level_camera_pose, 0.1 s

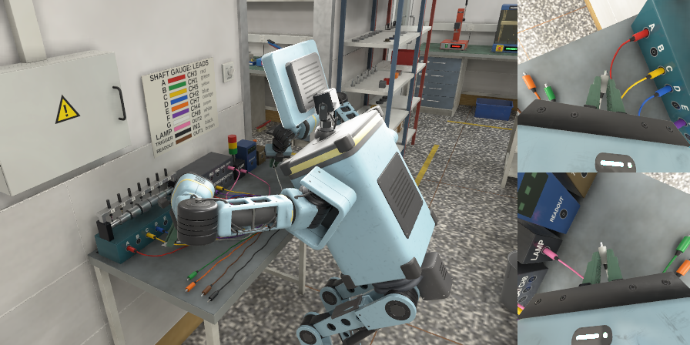R 45 755 1640, -20 86 47, 97 11 22, 13. L -311 752 1057, -46 87 -19, -37 1 93, 12. Base. Camera 829, -1 44 90, 100 3 0
R511689660480586547597511522013 L422688514454587481463501593012 B500500500

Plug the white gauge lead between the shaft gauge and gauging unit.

R505688659469586541592516535000 L422688523451587489478501598000
